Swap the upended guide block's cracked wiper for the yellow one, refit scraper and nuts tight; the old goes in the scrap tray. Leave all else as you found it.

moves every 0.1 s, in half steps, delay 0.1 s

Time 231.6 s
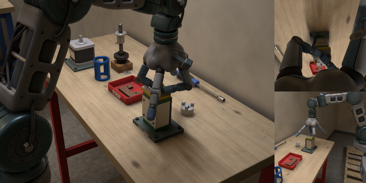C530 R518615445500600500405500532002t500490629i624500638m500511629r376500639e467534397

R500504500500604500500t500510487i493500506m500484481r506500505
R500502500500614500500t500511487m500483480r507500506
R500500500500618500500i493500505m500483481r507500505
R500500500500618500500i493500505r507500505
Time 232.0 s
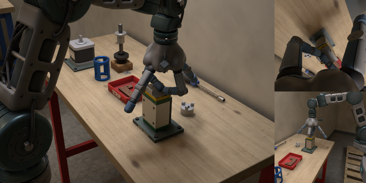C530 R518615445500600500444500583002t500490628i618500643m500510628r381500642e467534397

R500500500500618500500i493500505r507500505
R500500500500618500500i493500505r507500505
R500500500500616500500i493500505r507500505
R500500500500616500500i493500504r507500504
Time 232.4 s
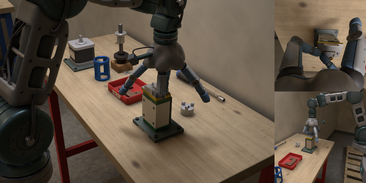C530 R518615445500600500539500592002t500490628i610500649m500510628r390500649e465532400

R500500500500584500500t500506494i498500501m500490491r502500501
R500500500500528500500t500501500i504500497m500501500r496500497
R500500500500468500500t500498500m500502500
R500500500500418500500t500496500m500504500
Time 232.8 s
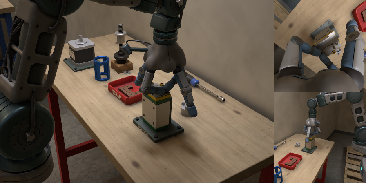C530 R518615445500600500576500565002t500490628i606500651m500511628r393500651e464532400

R500500500499390502500i502500499r498500499
R500500500499382502500t500497500i506500496r494500496
R500500500500382500500m500502500r495500497e508508488
R500500500501382498500i504500497
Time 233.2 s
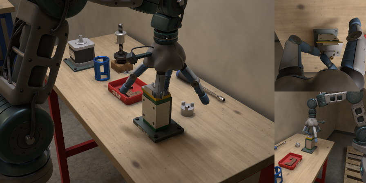C530 R518615445499600500514500599009t500486628i611500648m500514627r388500648e466533399

R500500500500382500500
R499500502500382500500
R500502500500390500500t500505500i509500493m500495500r492500493
R501500498500400500500
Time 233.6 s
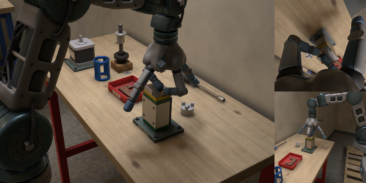C530 R518615445500600500432500573011t500485628i615500645m500515627r384500645e467534397

R500500500500428500500t500505500
R499500502500466500500t500505500m500495500
Rt500502498m500497497
Ri499500501r502500502
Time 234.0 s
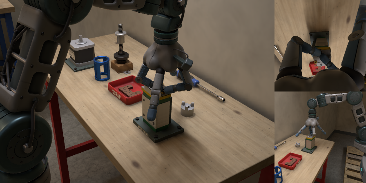C530 R518615445500600500404500528002t500490629i624500639m500511629r377500638e467535397

Rt500502496i498500502m500496495r504500504
R500500500501516498500i497500503r506500505
R500500500501540498500t500503497i497500503
R500500500500558500500
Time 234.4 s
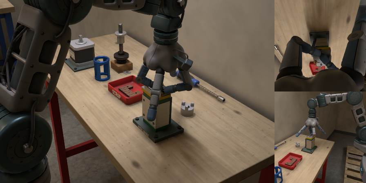C530 R518615445500600500405500533002t500490627i622500640m500511627r380500641e467534397

R500500500500564500500t500504497i498500502m500495495r504500503
R500500500500564500500
R500500500500562500500t500504496i498500502m500493494r504500503
R500500500499558502500
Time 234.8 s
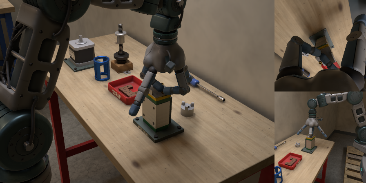C530 R518616445500600500434500575002t500490628i619500642m500511627r385500645e466534397

R500500500500554500500t500505495m500492493r503500502
R500500500500550500500
R500500500500546500500t500506495i498500501m500492492r503500502
R500500500500540500500
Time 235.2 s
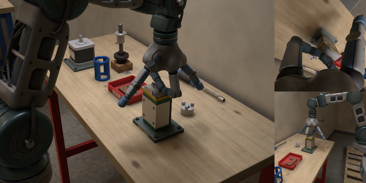C530 R518616445500600500468500595002t500490627i618500644m500511627r387500647e466533398

R500500500500536500500i498500502m500491491r503500502
R500500500500532500500t500507494i494500504m500490491
R500500500500528500500i493500505m500490490r503500502e503502499
R500500500500526500500i496500503m500489490
